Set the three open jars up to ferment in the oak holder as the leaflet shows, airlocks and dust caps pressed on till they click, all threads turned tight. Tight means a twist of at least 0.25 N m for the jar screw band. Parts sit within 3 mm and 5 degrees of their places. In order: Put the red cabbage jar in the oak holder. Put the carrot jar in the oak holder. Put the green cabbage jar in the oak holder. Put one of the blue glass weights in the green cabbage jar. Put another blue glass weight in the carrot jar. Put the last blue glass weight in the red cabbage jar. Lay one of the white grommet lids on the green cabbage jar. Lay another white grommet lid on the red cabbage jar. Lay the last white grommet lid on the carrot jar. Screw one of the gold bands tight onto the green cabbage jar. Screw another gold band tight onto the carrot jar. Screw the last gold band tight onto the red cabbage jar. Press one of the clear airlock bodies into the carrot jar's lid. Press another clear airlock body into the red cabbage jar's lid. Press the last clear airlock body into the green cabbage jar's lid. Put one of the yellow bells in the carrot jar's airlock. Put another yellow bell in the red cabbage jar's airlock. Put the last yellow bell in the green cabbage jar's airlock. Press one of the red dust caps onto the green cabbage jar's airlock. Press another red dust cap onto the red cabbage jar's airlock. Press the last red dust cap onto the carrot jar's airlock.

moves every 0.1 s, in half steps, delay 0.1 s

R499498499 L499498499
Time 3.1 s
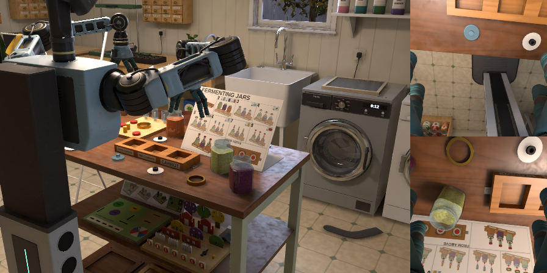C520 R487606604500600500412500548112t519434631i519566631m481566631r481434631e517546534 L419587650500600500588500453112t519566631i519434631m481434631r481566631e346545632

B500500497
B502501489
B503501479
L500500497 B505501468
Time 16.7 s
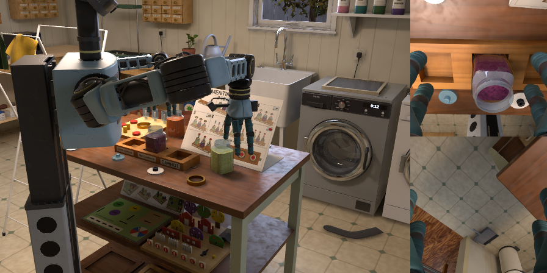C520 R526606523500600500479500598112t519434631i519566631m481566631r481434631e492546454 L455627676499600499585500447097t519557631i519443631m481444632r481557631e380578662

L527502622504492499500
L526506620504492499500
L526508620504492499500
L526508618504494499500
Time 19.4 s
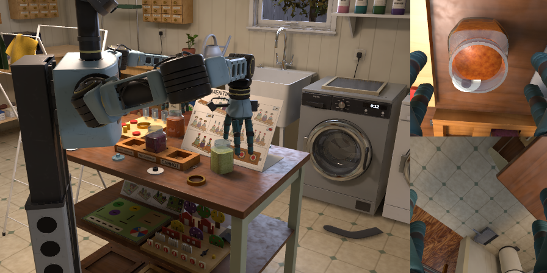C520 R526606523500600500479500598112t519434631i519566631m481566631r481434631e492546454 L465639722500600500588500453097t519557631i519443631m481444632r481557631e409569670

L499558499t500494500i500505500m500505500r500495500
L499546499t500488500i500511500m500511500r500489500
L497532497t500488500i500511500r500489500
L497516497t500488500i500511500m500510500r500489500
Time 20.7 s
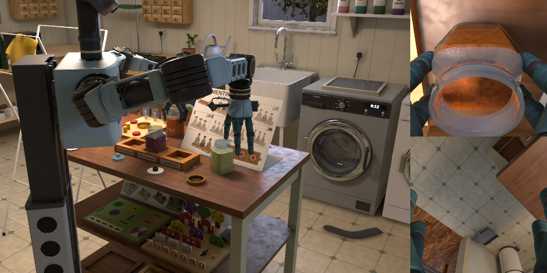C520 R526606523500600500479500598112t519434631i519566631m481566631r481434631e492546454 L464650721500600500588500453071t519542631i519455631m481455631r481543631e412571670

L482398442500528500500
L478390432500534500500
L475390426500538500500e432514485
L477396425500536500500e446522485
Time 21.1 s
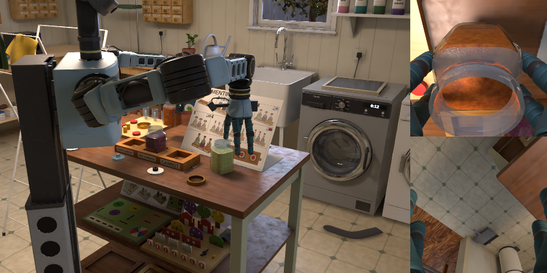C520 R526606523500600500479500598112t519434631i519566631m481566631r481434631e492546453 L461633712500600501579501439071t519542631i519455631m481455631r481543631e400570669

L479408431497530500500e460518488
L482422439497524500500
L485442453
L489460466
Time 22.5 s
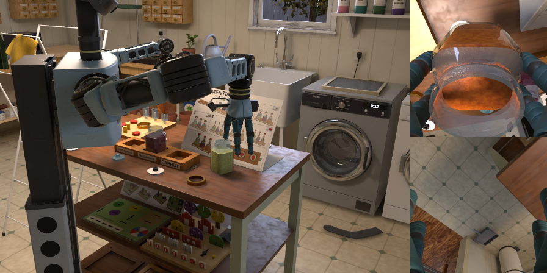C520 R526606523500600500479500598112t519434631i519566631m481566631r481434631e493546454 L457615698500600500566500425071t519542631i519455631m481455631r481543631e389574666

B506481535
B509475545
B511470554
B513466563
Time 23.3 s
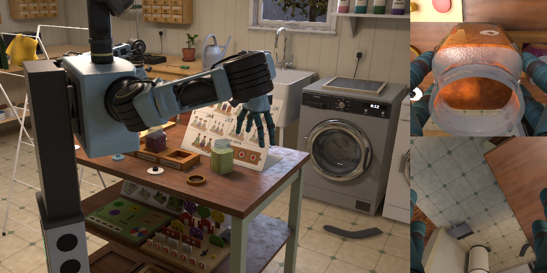C520 R541606539500600500452500588112t519434631i519566631m481566631r481434631e529546463 L424615686500600500585500448071t519542631i519455631m481455631r481543631e368574636

B517457580
B516459577
B516461573
B515464567
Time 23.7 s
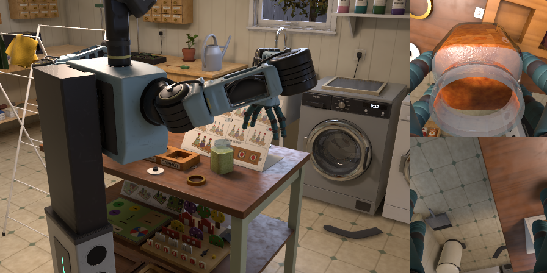C520 R549607555500600500433500574112t519434631i519566631m481566631r481434631e555546478 L401615670500600500595500469071t519542631i519455631m481455631r481543631e358574609

B512468559
B510473550
B508478541
B506484530
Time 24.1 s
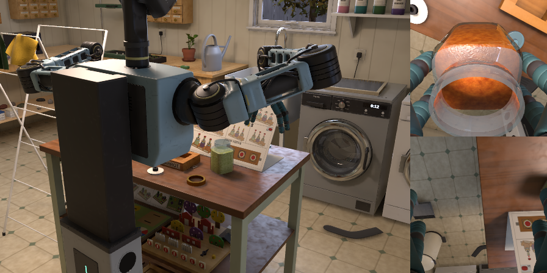C520 R553607568500600500420500561112t519434631i519566631m481566631r481434631e572546494 L387615655500600500599500486071t519542631i519455631m481455631r481543631e355574587

B503490518
hold
hold
hold
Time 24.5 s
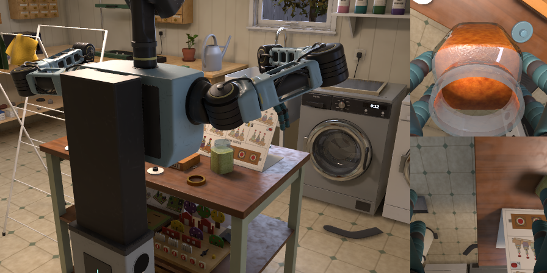C520 R554607572500600500417500556112t519434631i519566631m481566631r481434631e578546499 L382615649500600500600500492071t519542631i519455631m481455631r481543631e355574579

hold
hold
L514490489
L527488479500498500500
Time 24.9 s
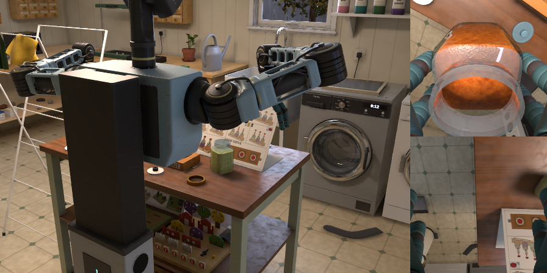C520 R553606572500600500417500556112t519434631i519566631m481566631r481434631e578546499 L382615650500600500600500492071t519542631i519455631m481455631r481543631e355574579

L547486462500490500500
L567484448500482500500
L585480436500472500500
L597478430500462500500
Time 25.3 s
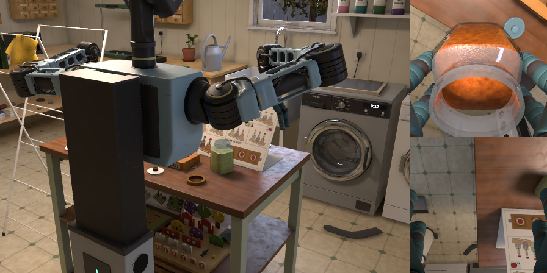C520 R553606572500600500417500556112t519434631i519566631m481566631r481434631e578546499 L389614645499600500600501497071t519542631i519455631m481455631r481543631e355574578

L602478427500454500500e504502510
L602478427499448499500
L601478426499446499500
L601478426499444499500
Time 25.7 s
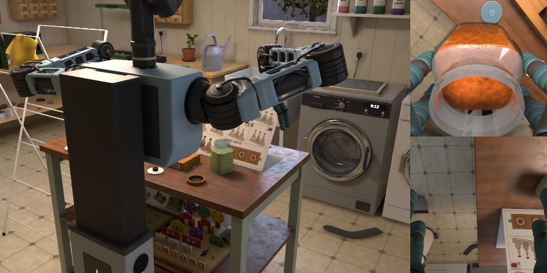C520 R554606572500600500417500556112t519434631i519566631m481566631r481434631e578546499 L406611633499600501597501523071t519542631i519455631m481455631r481543631e355574579

L601480426499442499500
L601480426499442499500
L601478426499444499500
L601478426499448499500
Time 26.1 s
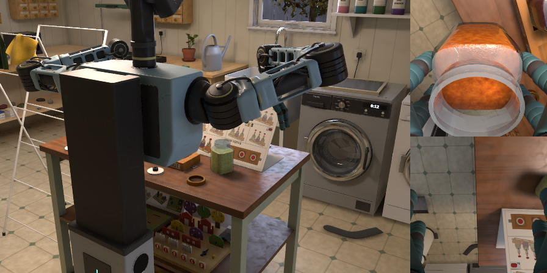C520 R554606572500600500417500556112t519434631i519566631m481566631r481434631e578546499 L424608621499600500583501555071t519542631i519455631m481455631r481543631e359570586

L601478426499454499500
L601480429499460499500
L590482434499470499500e572454561
L577482444499480499500e566456550
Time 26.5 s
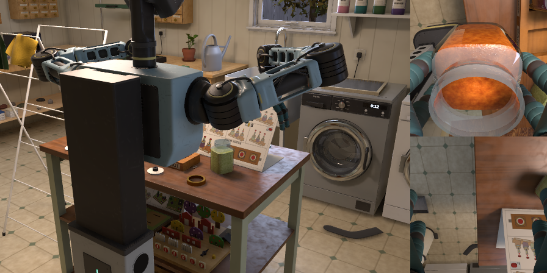C520 R554606572500600500417500556112t519434631i519566631m481566631r481434631e577546499 L442605608499600500564500577071t519542631i519455631m481455631r481543631e368564597

L555486457e551466534
L536488471e538474522
L519492485499498499500e520488511
L507494493
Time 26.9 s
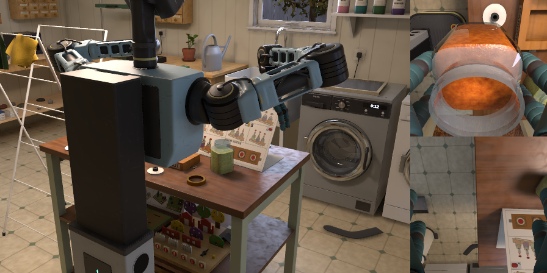C520 R554607572500600500417500556112t519434631i519566631m481566631r481434631e577546499 L453603600499600500557500582071t519542631i519455631m481455631r481543631e378557604

hold
hold
hold
L506502506
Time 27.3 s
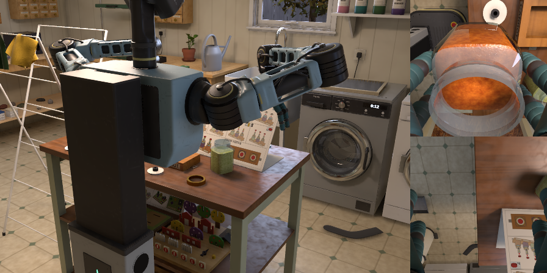C520 R554606572500600500417500556112t519434631i519566631m481566631r481434631e577546499 L454603600500600499556501583071t519542631i519455631m481455631r481543631e379557605

L513512518
L525530540
L536546560
L545560574
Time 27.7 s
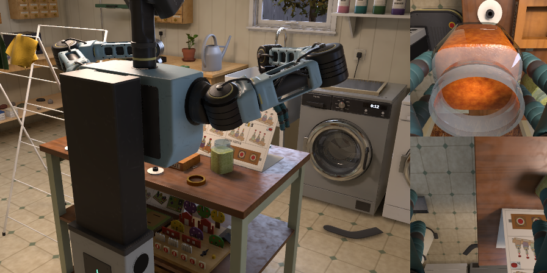C520 R554606572500600500417500556112t519434631i519566631m481566631r481434631e577546499 L457607605500600499556501583071t519542631i519455631m481455631r481543631e381557606

L549568581
L549572584
L549574584e563510527
L549574581
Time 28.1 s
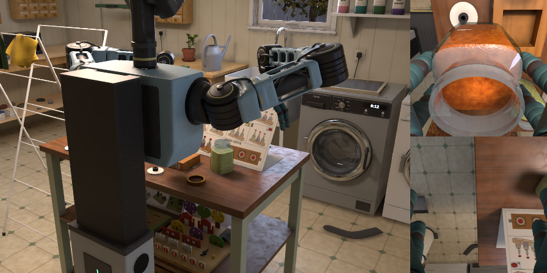C520 R554606572500600500417500556112t519434631i519566631m481566631r481434631e577546499 L466620619499600498556502583071t519542631i519455631m481455631r481543631e389560611

L547574577
L540572567
L534568554
L520554534
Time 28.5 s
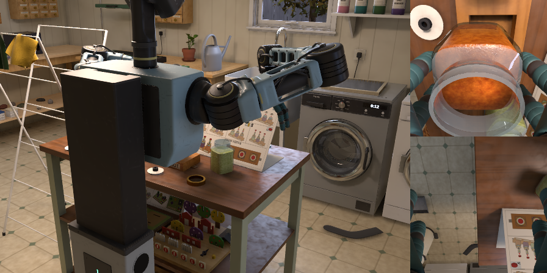C520 R554607572500600500417500556112t519434631i519566631m481566631r481434631e578546499 L474635633499600498556502583071t519542631i519455631m481455631r481543631e400563615

L510540516
L503528503
L500524497
L500524497
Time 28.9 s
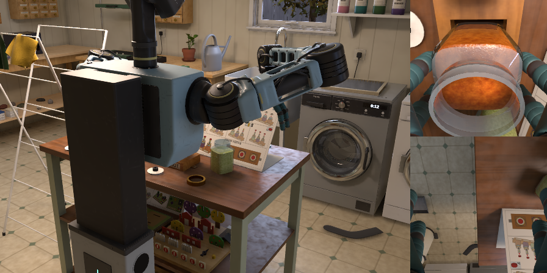C520 R554606572500600500417500556112t519434631i519566631m481566631r481434631e578546499 L476643636499600499556501583071t519542631i519455631m481455631r481543631e405567617

L501526499
L501530499
L500522497
L499512496
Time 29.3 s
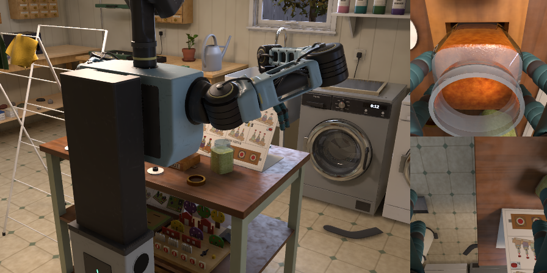C520 R554606572500600500417500556112t519434631i519566631m481566631r481434631e578546499 L476649637499600499556501583071t519542631i519455631m481455631r481543631e406569617

hold
hold
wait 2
L501502496t500485499i500524498m500523498r500478498
Lt500501500i500501500m500501500r500501500
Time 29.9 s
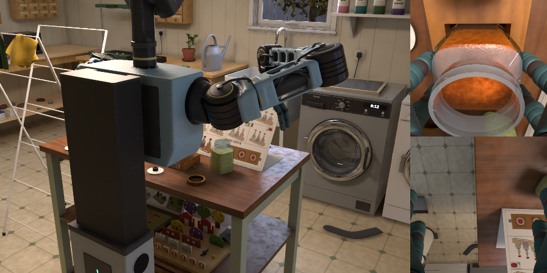C520 R554606572500600500417500556112t519434631i519566631m481566631r481434631e578546499 L476650637500600500556500583071t519542631i519455631m481455631r481543631e406570617

L500500497t500502500i500498500m500498500r500502500
L501496499t500504500i500496500m500496500r500504500
L501486499t500511500i500490500m500490500r500509500
L500472497t500512500i500488500m500488500r500511500
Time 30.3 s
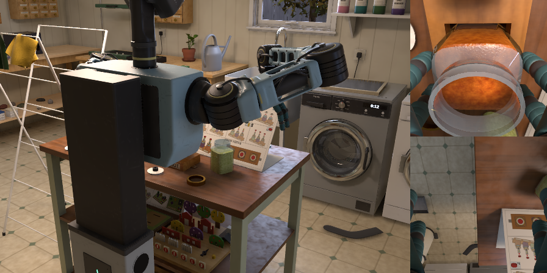C520 R554606572500600500417500556112t519434631i519566631m481566631r481434631e578546499 L476650636500600500556501583077t519545631i519452631m481453631r481546631e406570617

L497452497t500507500i500493500m500493500r500507500
L497436497i500499500m500499500
L500428497i500502500e492468497
L503430497t500501501i500500499m500499500r500502500
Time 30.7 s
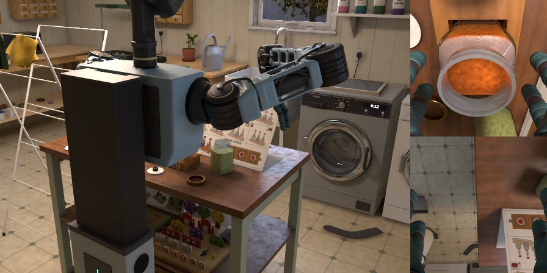C520 R554606572500600500417500556112t519434631i519566631m481566631r481434631e578546499 L476643636500600500556500583097t519556631i519443631m481443631r481555631e405567617

L514440492500502500500i500499500
L530452485500506500500t500501500r500502500
L560466472500514500500
L584476462500524500500
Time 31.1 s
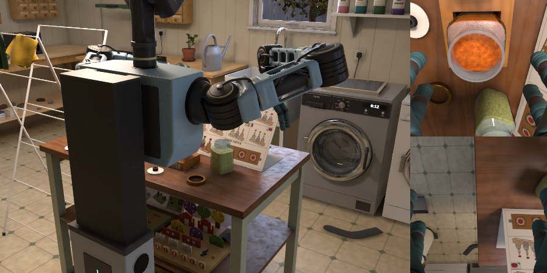C520 R554606572500600500417500556112t519434631i519566631m481566631r481434631e578546499 L478632635500600500557500582098t519557631i519443631m481443631r481556631e405562616

L604486454500532500500
L611492450500538500500
L612496449501538499500
L608498450501536499500
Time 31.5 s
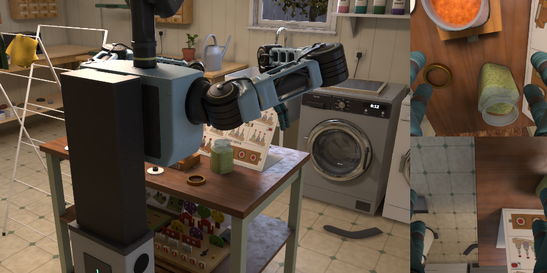C520 R554606572500600500417500556112t519434631i519566631m481566631r481434631e578546499 L495629629499600500571501571098t519557631i519443631m481442631r481557631e420562617

L597500456501530499500
L582502461501522499500
L560502472
L538502482
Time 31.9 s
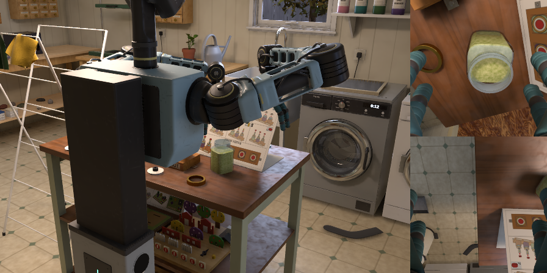C520 R554606572500600500417500556112t519434631i519566631m481566631r481434631e578546499 L513629621499600500583501556098t519557631i519443631m481442631r481557631e438563614

L518500490
L506500494500500497500
hold
hold
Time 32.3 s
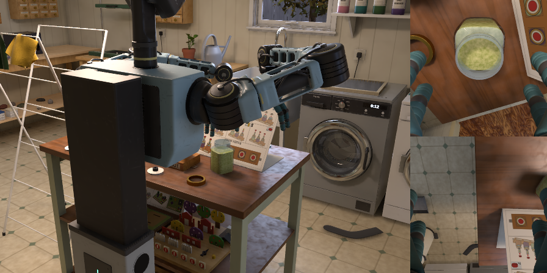C520 R554606572500600500417500556112t519434631i519566631m481566631r481434631e578546499 L518629618499600500584500554098t519557631i519443631m481442631r481557631e443563612

L497498500
hold
hold
L496500501
L494500503
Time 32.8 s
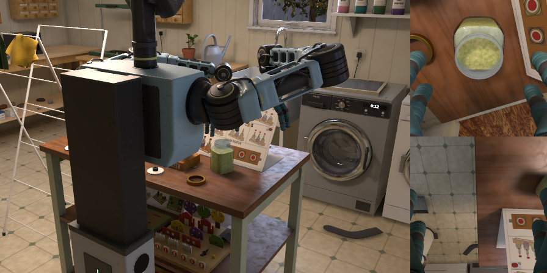C520 R554606572500600500417500556112t519434631i519566631m481566631r481434631e578546499 L518629618500600500584500554098t519557631i519443631m481442631r481557631e442563612

hold
hold
hold
L499510496
L500522494
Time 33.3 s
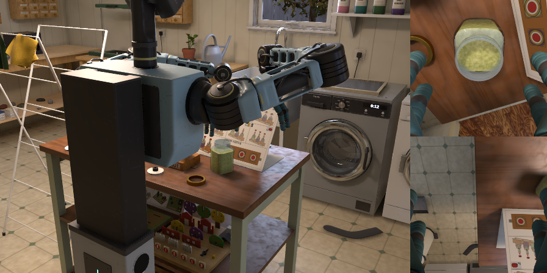C520 R554606572500600500417500556112t519434631i519566631m481566631r481434631e578546499 L518629619500600500584500554098t519557631i519443631m481442631r481557631e442564613

L499542493500498500500e509516497
L499556496500496500500e513518496
L499564496e513526496
L497564497
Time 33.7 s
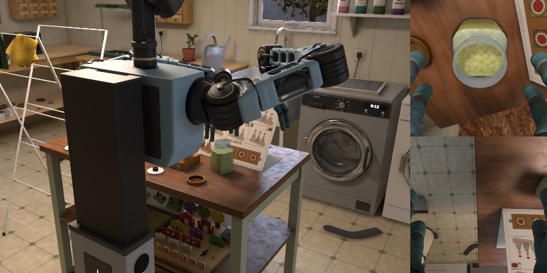C520 R554606572500600500417500556112t519434631i519566631m481566631r481434631e578546499 L518636618500600500583500555098t519557631i519443631m481442631r481557631e443566612

L497562497
L497558497t500494500i500505500m500505500r500495500
L499548499t500488500i500511500m500511500r500489500
L497534500t500488500i500511500m500511500r500489500
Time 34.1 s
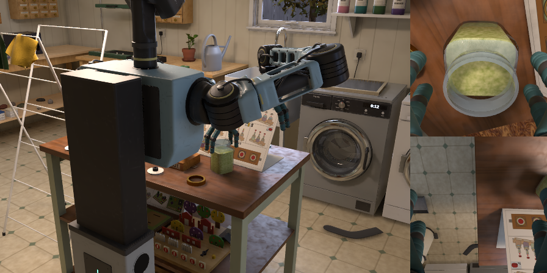C520 R554606572500600500417500556112t519434631i519566631m481566631r481434631e578546499 L518647618500600500583500556096t519555631i519444631m481443631r481556631e445571611

L497518500t500488500i500511500m500511500r500489500
Lt500501500i500511500m500511500r500489500
Lt500495500i500507500m500506500r500493500
Lt500483499i500524498m500523498r500476498
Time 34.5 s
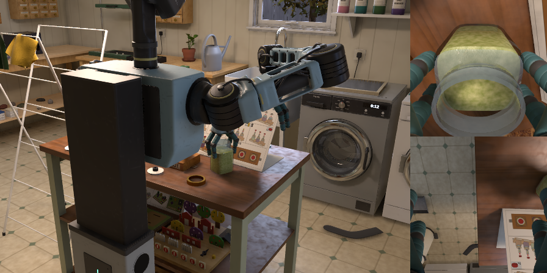C520 R554606572500600500417500556112t519434631i519566631m481566631r481434631e578546499 L518652618500600500583500556075t519546631i519455631m481454631r481545631e445573611

Lt500470496i500539493m500538493r500459492
L497498497t500468495i500543490m500543490r500455489
L496484499
L494466500
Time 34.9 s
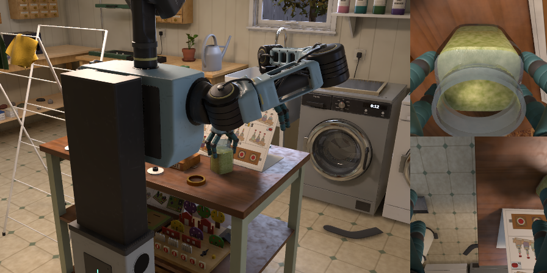C520 R554607572500600500417500556112t519434631i519566631m481566631r481434631e578546499 L518652618500600500583500556071t519544631i519456631m481456631r481544631e445573611

L490432504
L484402510500498500500
L470380521500494500500
L459376532500492500500
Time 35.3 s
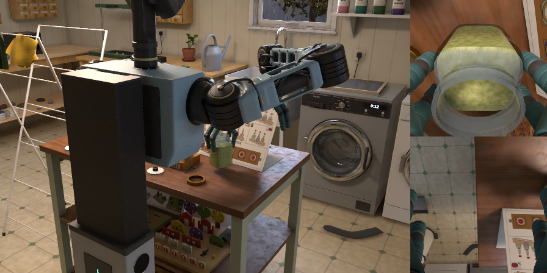C520 R554607572500600500417500556112t519434631i519566631m481566631r481434631e578546499 L517643619500600500583500556071t519544631i519456631m481456631r481544631e443569612

L445382543500490500500
L436390552500490500500
L426400559500490500500
L420408564500490500500
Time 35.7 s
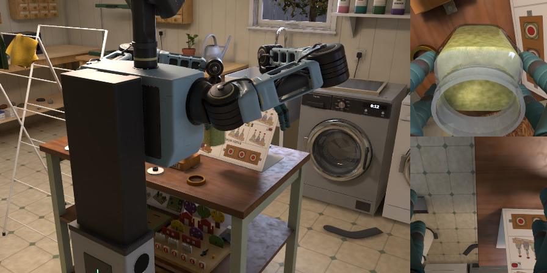C520 R554606572500600500417500556112t519434631i519566631m481566631r481434631e578546499 L509623626500600500580500560071t519543631i519456631m481456631r481544631e433560615

L415416567501488501500
L412422570500486503500
L410428571500486503500
L407432574500486500500e449478497
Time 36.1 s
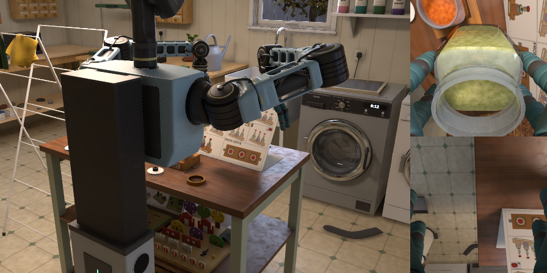C520 R554606572500600500417500556112t519434631i519566631m481566631r481434631e578546499 L495609638500600500575500566071t519543631i519456631m481456631r481544631e421555616

L406438576500486500500e453482495
L405442577500486500500e458486494
L403452578501486501500e466492494
L400462578501486501500e470496496
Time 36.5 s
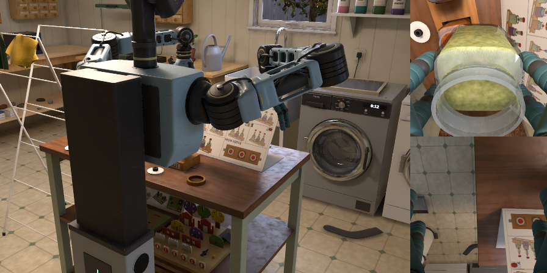C520 R554606572500600500417500556112t519434631i519566631m481566631r481434631e578546499 L478598652500600500569500572071t519543631i519456631m481456631r481544631e411552615

L399480580501486501500e473504496
L399500580501486501500e479510498
L406528576501488501500e487516501
L413554569501488501500
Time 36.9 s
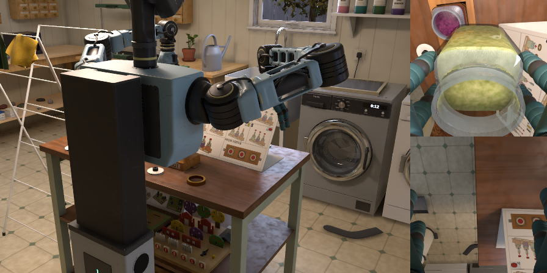C520 R554606572500600500417500556112t519434631i519566631m481566631r481434631e578546499 L461595666500600500563500577071t519543631i519456631m481456631r481544631e405552615

L430582555501490501500
L445600543501490501500
L460614528503490500500
L473616518503492500500
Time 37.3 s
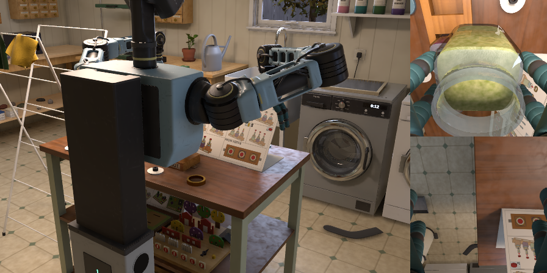C520 R554606572500600500417500556112t519434631i519566631m481566631r481434631e578546499 L448608678500600499558501581071t519543631i519456631m481456631r481544631e403558615

L483606508503494500500
L491590503
L496568499
L499550496
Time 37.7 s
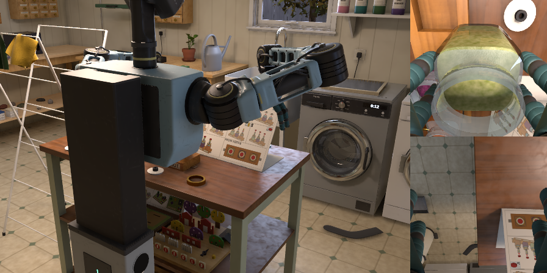C520 R554606572500600500417500556112t519434631i519566631m481566631r481434631e578546499 L444629681500600500555500584071t519543631i519456631m481456631r481544631e402566616

L499526496
hold
hold
hold
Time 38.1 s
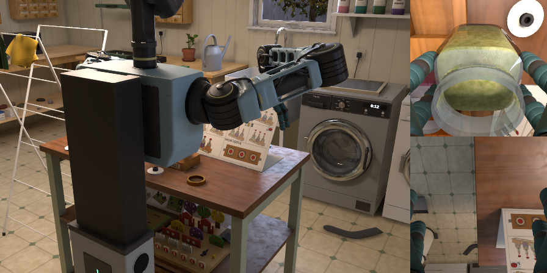C520 R554606572500600500417500556112t519434631i519566631m481566631r481434631e578546499 L444636681500600500555500584071t519543631i519456631m481456631r481544631e403568616

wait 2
L501492493
L503492492
L503492492
hold
